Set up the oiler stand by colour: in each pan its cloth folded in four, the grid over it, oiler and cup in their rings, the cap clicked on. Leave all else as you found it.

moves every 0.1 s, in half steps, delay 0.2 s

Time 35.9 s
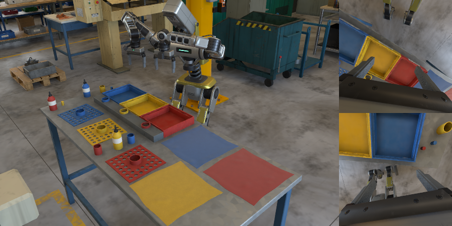C529 R437682749500600500414500552110e420616818 L486672694500600500586500448110e556630679

hold
B500500502
B500500508
B500500516
B500500524
B500500532
L502500500 B500500540
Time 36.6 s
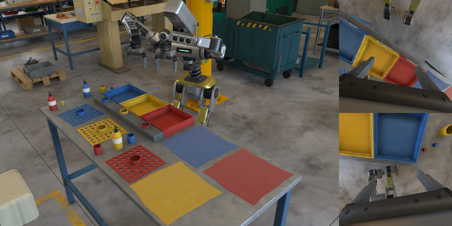C529 R439682744500600500412500548110e418616813 L490672692500600500588500452110e560630680

R502500498 B500500547
B500500553
B500500559
B500500564
L502500500 B500500569
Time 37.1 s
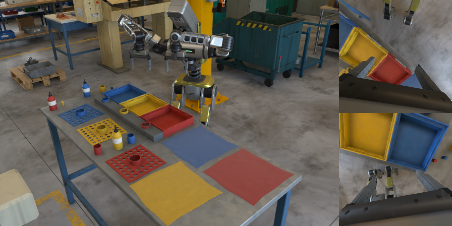C529 R448682728500600500405500531110e415616791 L509672686500600500595500470110e580630688

B500500573
B500500576
B500500579
B500500581
B500500581
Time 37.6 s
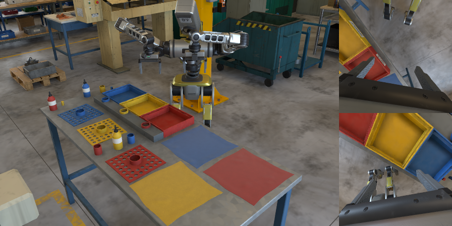C529 R467682707500600500400500503110e418616758 L537672684500600500600500498110e605631705

B500500581
R500500500 B500500581
B500500580
B500500577
B500500574
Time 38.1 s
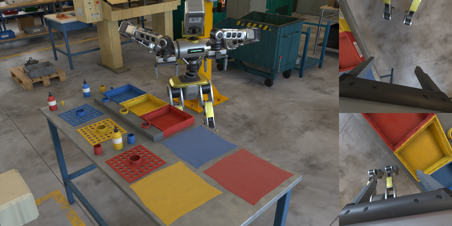C529 R495682691500600500404500472110e432616724 L568672690500600500596500528110e626631731

B500500570
B500500565
B500500560
B500500555
B500500549
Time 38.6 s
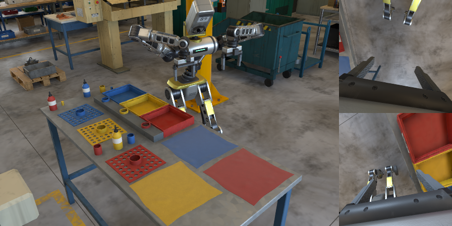C529 R520682684500600500415500448110e451616701 L591672703500600500585500552110e636631758

L500500498 B500500541
R498500500 B500500534
B500500526
L498500500 B500500519
B500500511
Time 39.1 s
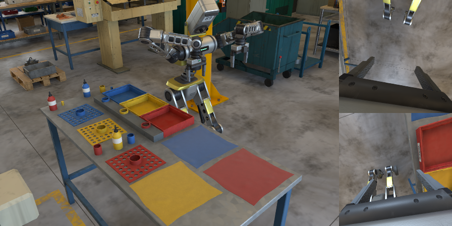C529 R535682684500600500423500436110e464616690 L603672713500600500576500564110e639631774

B501500503
L500500498 B506500500
L500500498 B513500500
B521500500
B529500500
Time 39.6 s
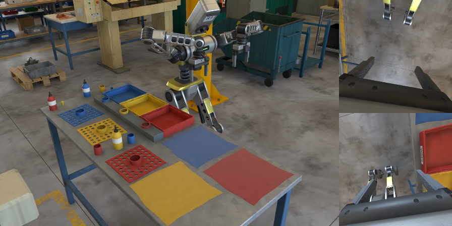C529 R538681682500600500425500434110e467616686 L605672712500600500575500566110e641630773

R500500498 B536500500
B542500500
B548500500
B554500501
B558500501
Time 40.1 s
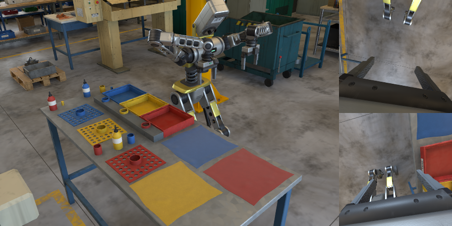C529 R552681666500600500425500434110e481616671 L619672697500600500575500566110e654630758

B562500500
B566500500
B568500500
B569500501
B570500501
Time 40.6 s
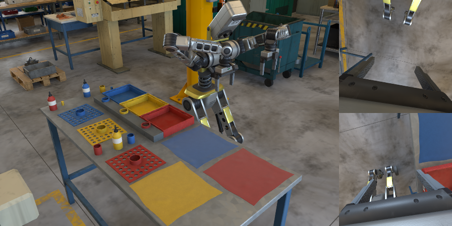C529 R575682640500600500425500434110e504616644 L642672670500600500575500566110e677630732

B571500500
B570500500
B567500500
B564500501
B561500501
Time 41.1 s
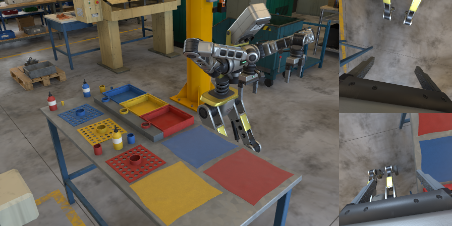C529 R601682611500600500425500434110e529616615 L668672641500600500575500566110e703630703

B557500500
B552500500
B547500500
B541500500
B534500500
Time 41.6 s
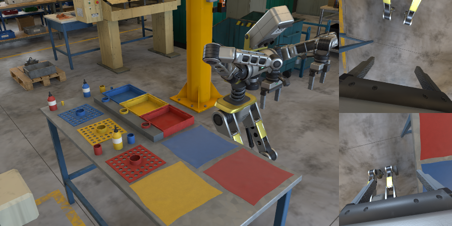C529 R621682588500600500425500434110e550616592 L688672619500600500575500566110e723630680

B526500501
B519500500
B511500500
B505500499
B502500496
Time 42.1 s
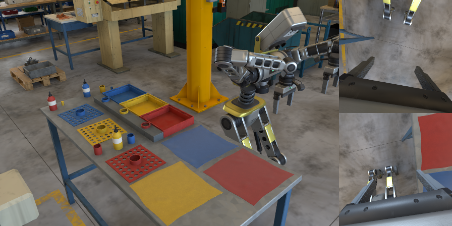C529 R630682578500600500425500434110e558616582 L697672608500600500575500566110e732630670

B503500490
B506500483
B509500476
B511500470
R498500500 B513500464
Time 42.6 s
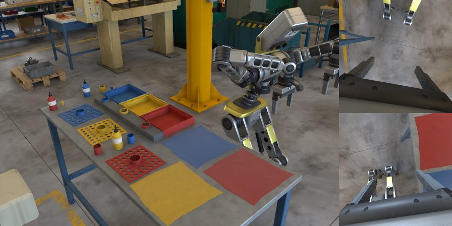C529 R626681576500600500422500438110e555616584 L695672603500600500578500562110e733630663

B516499457
L500500498 B518499451
B519499446
L498500500 B520499441
L498500500 B522499436
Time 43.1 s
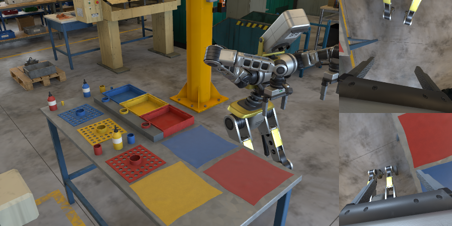C529 R614682570500600500412500452110e545617590 L686672585500600500588500548110e734630638

B524499432
B526498429
B527498425
R498500500 B527498422
B528498420
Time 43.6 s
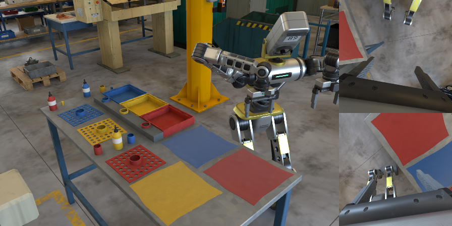C529 R593681565500600500403500477110e532617603 L666672561500600500597500524110e726630599

B529498419
B529498418
B529498417
B529497416
B529497417
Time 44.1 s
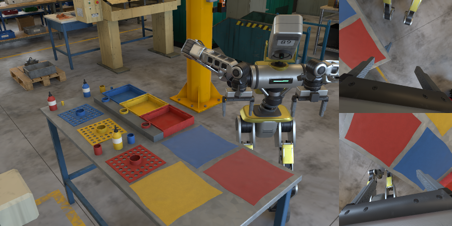C529 R568681567500600500400500508110e521617622 L637672540500600500600500492110e705630558

B529498419
B528498420
R500500500 B527498422
B526498425
B526499429
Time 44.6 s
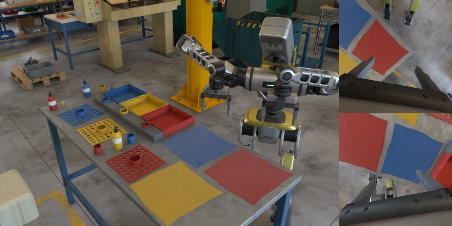C529 R545681577500600500408500538110e517617643 L602672530500600500593500462110e672630526

B524499433
B522499437
B521499441
B519499446
B517499451
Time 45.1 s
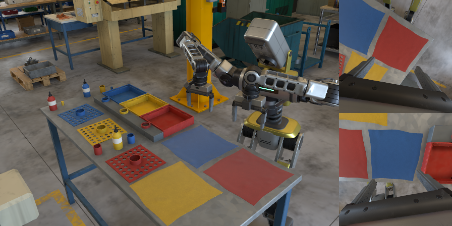C529 R529682589500600500420500560110e519617660 L572672530500600500580500440110e640630508

R502500500 B515499457
B513500464
L502500500 B511500470
B508500476
R500500500 B506500483
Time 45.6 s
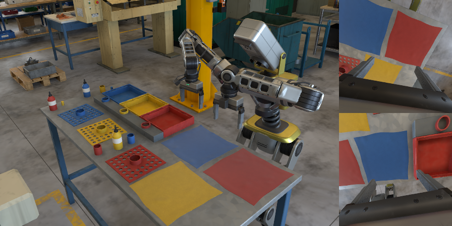C529 R521682598500600500430500572110e522617670 L554672533500600500570500428110e617630501

R500500498 L502500500 B504500490
L502500498 B503500496
B509500500
B519500501
B522500500
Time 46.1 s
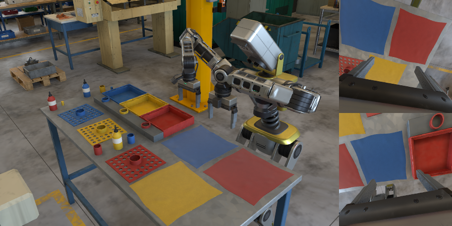C529 R519681600500600499433500574110e522616671 L550672533500600500567500426110e612630499

B514500500
hold
hold
hold
hold
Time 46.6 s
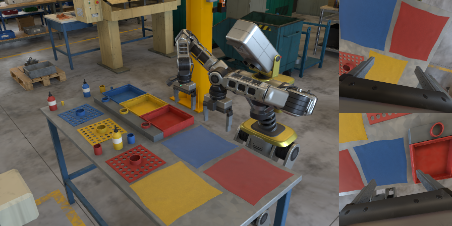C529 R514681595500600500433500574110e517616667 L545672529500600500567500426110e607631495

hold
hold
L510504496500494500500
L519508491500486500494
L530514485500478500500
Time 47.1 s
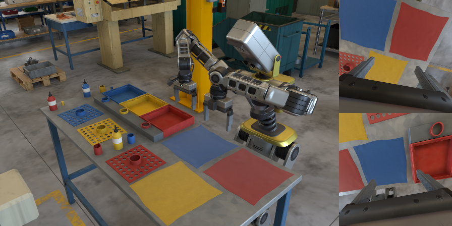C529 R514682595500600500433500574110e517616667 L546672529500600500569500427110e608631494

L537516480500472500495
L543518477500468500500
L547520476500466500495
L549520478500466500500
L547520478500466500495
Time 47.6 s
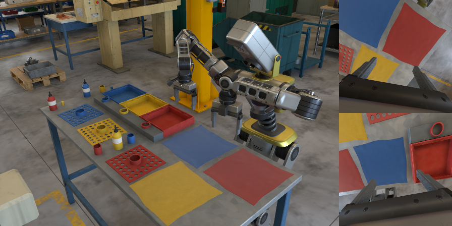C529 R514682595500600500433500574110e517616667 L556677523500600500585500448094e619632488

L547520476502464500500
L547520476502464498495e552506486
L549522476500466498500
L547520476500466500495
L547520476500466500500
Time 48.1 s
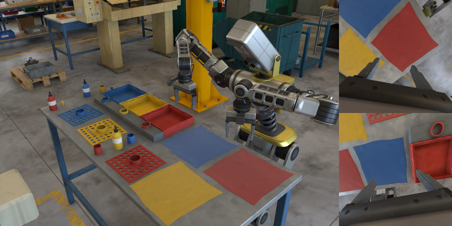C529 R514682595500600500433500574110e517616667 L570683517500600500598500479084e633635484

L547520476500466500495
L547520476500466500500
L547520476500464498495
L549520476500464498500
L547522476500466500495
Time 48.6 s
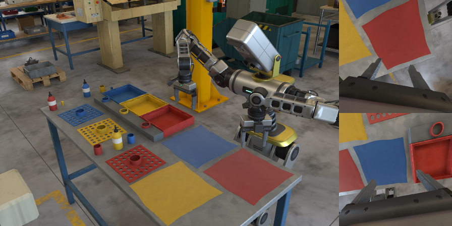C529 R514682595500600500433500574110e517616667 L583688511500600500599500513069e649640482

L545524479500466500500
L544528481500466498495
L538536482500466498500e546520507
L532542485500466500495e542522508
L524546488500466500500e531524505
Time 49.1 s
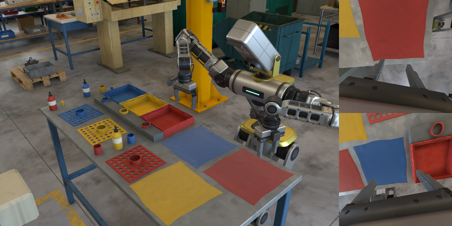C529 R514682595500600500433500574110e517616667 L595696505500600500590500544059e663647483

L515548492500470500500e517520503
L507542495500478500500e511512502
L504534497500486500496
L502526500
L500518500
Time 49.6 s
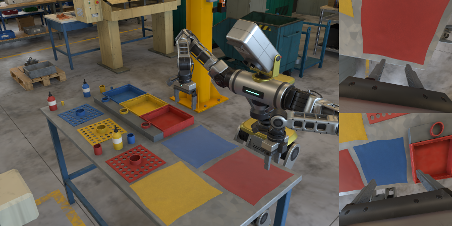C529 R514682595500600500433500574110e517616667 L599708503500600500576500565050e668651484

L500510500
hold
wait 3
R500498500
R502494500498502500500
R504490499494504501500e500510512
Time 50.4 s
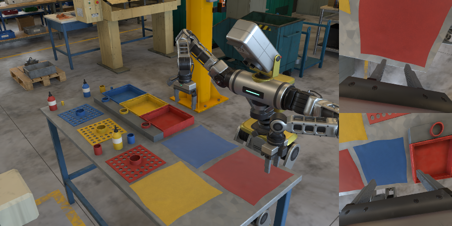C529 R514682595500600500433500574110e517616667 L599710503500600500576500565050e668652484

R506486499492504501500e497516517
R506480501492504503500e499516518
R506476501490506504500e499518520
R509474503488508504500e500524524 L500500500
R509470503486510504500e498528527
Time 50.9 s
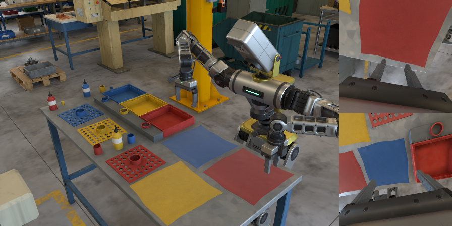C529 R515678595498600494436503576110e517620671 L599710503500600500576500565050e668652484

R509466507485512504500e498534529
R509460509483512505500e499538533
R508458511479514505500e501542530
R508458515477516508500e499548533
R507456521475520508500e499554531
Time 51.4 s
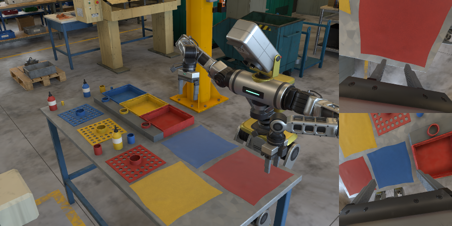C529 R518668597492598479444513582110e517630680 L599710503500600500576500565050e668652484

R506456525473522506500e501560530
R505456530471524507500e500564526
R503456534467526507500e499570522
R502458538462530506500
R501464544462530504500
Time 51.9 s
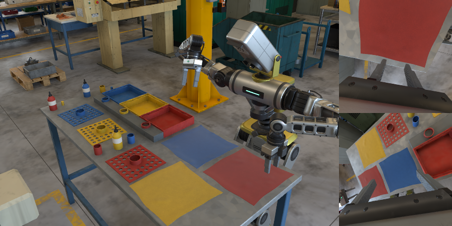C529 R519656604479588457460532586110e517647688 L599710503500600500576500565050e668652484

R503480546468520501500
R502504528478504491500
R496518499486500478500
R491520481489504469500e487540484
R490520473490506465500e482534476
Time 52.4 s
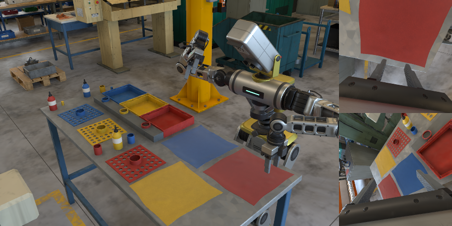C529 R520651613472573438475557578110e516667689 L599710503500600500576500565050e668652484

R493520471490506465500e482532473
R497520466493506467500e482530475
R500518462493504467500e481528471
R502520459495502466500e480526465
R505520457497500468500e477524459
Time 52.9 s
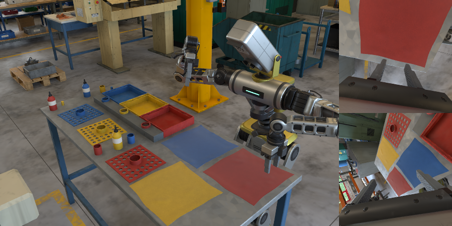C529 R518656605492573432500568573110e511676681 L599710503500600500576500565050e668652484

R511518452501498469500e472518454
R514518449504498471500e475510455
R518518449506498473500e474512451
R522518450506498477500e475508447
R528518449509496478500e478500449
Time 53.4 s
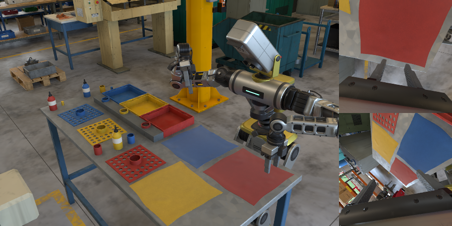C529 R520662592514573433520564574110e504680669 L599710503500600500576500565050e668652484

R530518449513496480500
R533518450516496483500
R535520452516498485500e479486447
R536522456517498489500e483480456
R536524460519498491500e485476454
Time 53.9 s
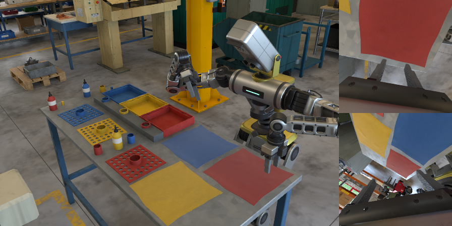C529 R529667578531576443528550582110e498679654 L599710503500600500576500565050e668652484

R537526462519500495500e486472452
R533528466520500497500e489470455
R532528471522502499500e490466459
R529530475523504503500e491464459
R525530480521504507500e495466456
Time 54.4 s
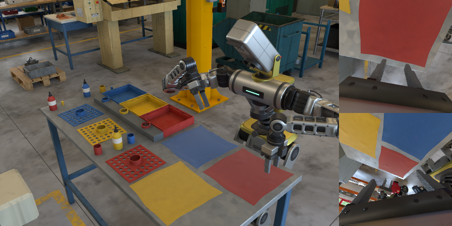C529 R539674568536584459530532590110e494671641 L599710503500600500576500565050e668652484

R522532482519504507500e498464462
R516532485519506507500e499462468
R512532488520508509500e499464470
R509532491518508511500e503462469
R503532495516508514500e504460475
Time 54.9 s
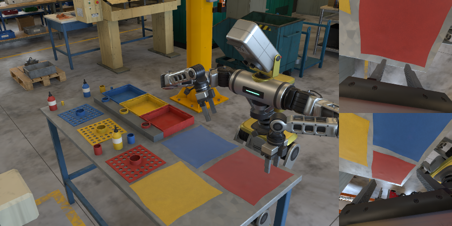C529 R544683562529593475533515593110e493661630 L599710503500600500576500565050e668652484

R500530498516508514500e504464477
R496526499514508512500e505468481
R494524499514508512500e505468483
R492522499512510512500e507468483
R490520502510508513500e506472487
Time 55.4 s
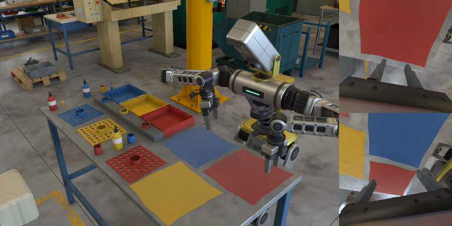C529 R545691561516598489540504592110e495651624 L599710503500600500576500565050e668652484

R488518504510508511500e506476489
R490516502507508509500e506480489
R490512502506506509500e507482491
R490510502505504507500e505484493
R492508503505504505500e505488493
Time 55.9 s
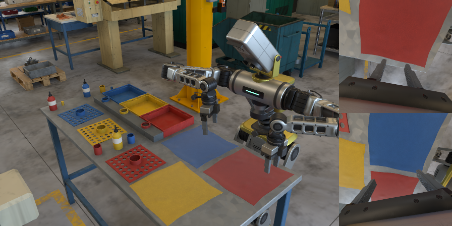C529 R542696562505600497546501589110e497645621 L599710503500600500576500565050e668652484

R494506503503504506500e503490495
hold
hold
hold
R509506493500504500494 L500506500
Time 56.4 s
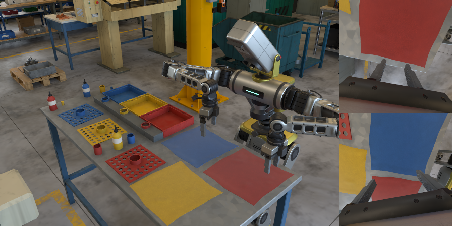C529 R541698562500600500549500587110e497643620 L599710503500600500576500565050e668652484

R520514485500510500482 L500512500
R529520477500514500500 L500518500
R538524472500516500486 L500524500
R545528467500518500500 L500528500
R547530464500520500486 L500528500
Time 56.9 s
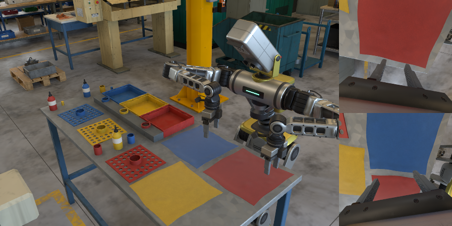C529 R545701558500600500556500583079e499643612 L599713503500600500576500565050e668653483

R545536467500522500500 L500528500
R540542469500522500486 L498530500
R532550475500520500500e521514456 L498530500
R525556480498518500500 L498528500
R516558487498512500500 L500528502
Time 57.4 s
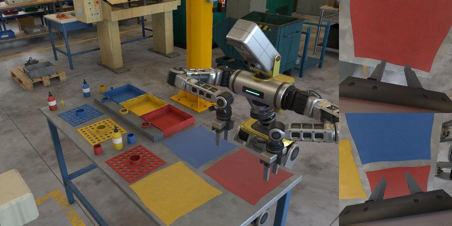C529 R557711549500600501571500570050e506647597 L599722503500600500576500565050e667655483

R509558494 L500526502
R504552499 L500522500
R500542500 L500518500
R500532500 L500514500
R500522500 L500510500
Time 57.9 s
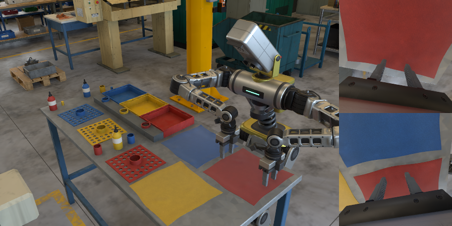C529 R561726547500600500576500565050e507654592 L598729503500600500576500565050e666658482

R500514500 L500508498
R500508500 L500508498
R500508500 L500508500
R500508500 L500508502
R500508500 L500508500
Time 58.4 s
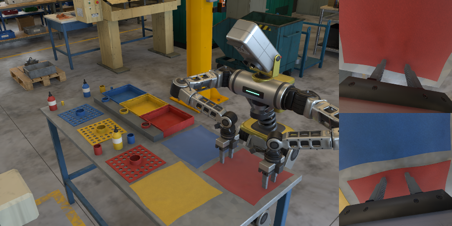C529 R561731547500600500576500565050e508657592 L598731503500600500576500565050e665658482

R500506500 L500506500
hold
hold
R500504500500500500493 L500502500500500500493
hold
